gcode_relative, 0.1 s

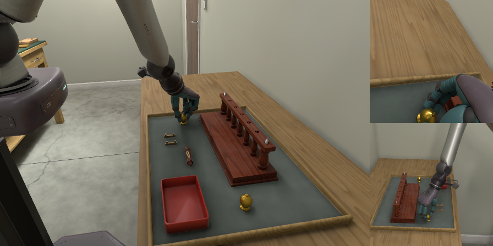R 492 149 893, -1 -1 -100, 70 72 -1, 18, tips 16 33 123, 24 66 125, 6 65 124, -10 40 61, -21 39 55. Base. Camera 393 -567 1265, 13 87 -48, 99 -16 -2

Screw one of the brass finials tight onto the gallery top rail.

G91 G1 X3.0 Y0.3 Z14.5 A0.1 B-0.2 C1.3 S2.8
M100 (little) -0.2 0.0 -1.2
